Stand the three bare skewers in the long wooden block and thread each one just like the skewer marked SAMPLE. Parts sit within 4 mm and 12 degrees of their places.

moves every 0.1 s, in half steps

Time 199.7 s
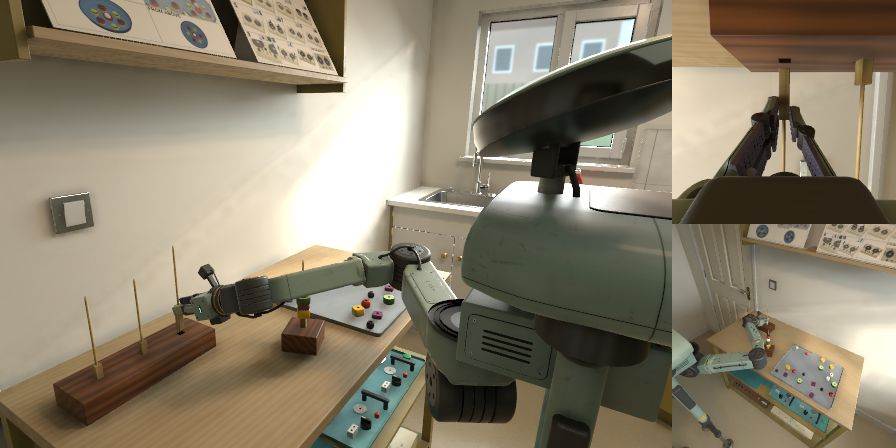C515 R408611463420537547449500414013e541584467

R500522500
R500514500
hold
hold
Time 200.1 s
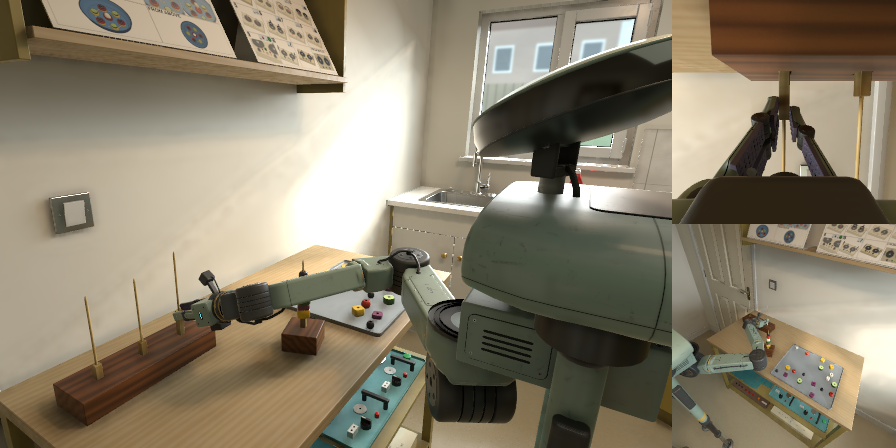C515 R408614463420538547449500414013e541586467

hold
R500514500
R500530500e499518502
R500538500e499520502
R500532500
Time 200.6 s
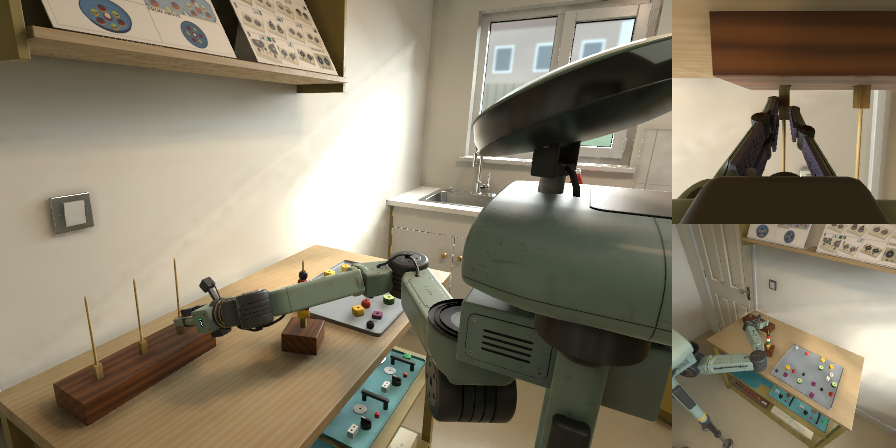C515 R408619463420538547449500414013e541589467

R500518500
hold
hold
R500500500
